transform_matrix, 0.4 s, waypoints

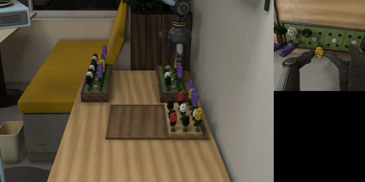R 889 -199 158, -1 0 -100, 45 89 0, 28, tips 0 -26 176, 30 100 174, 0 25 178, -30 108 170. Base. Camera -223 -1707 780, 46 80 -39, 87 -50 0
matrix: -0.894 0.448 -0.005 0.889 0.448 0.894 0.000 -0.199 0.005 -0.002 -1.000 0.158; gripper: 0.028; thumb: 0.000 -0.026 0.176; index: 0.030 0.100 0.174; middle: 0.000 0.025 0.178; ring: -0.030 0.108 0.170
base: 0.000 0.000 0.000

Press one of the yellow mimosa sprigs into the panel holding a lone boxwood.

matrix: -0.895 0.447 -0.009 0.889 0.447 0.895 0.000 -0.199 0.008 -0.004 -1.000 0.146; gripper: 0.012; thumb: 0.000 -0.017 0.173; index: 0.030 0.100 0.175; middle: 0.000 0.009 0.174; ring: -0.030 0.109 0.169
